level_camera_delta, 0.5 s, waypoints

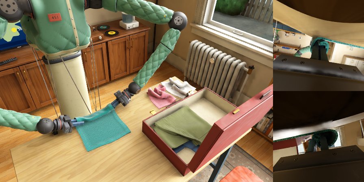R -333 919 828, 76 40 51, -55 0 83, 12. L -166 910 952, -77 38 -52, 56 0 -83, 3. Base. Camera 939, 0 63 78, 100 -1 0

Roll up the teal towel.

R500499500500500500497 L501500499500501500505 B500500500
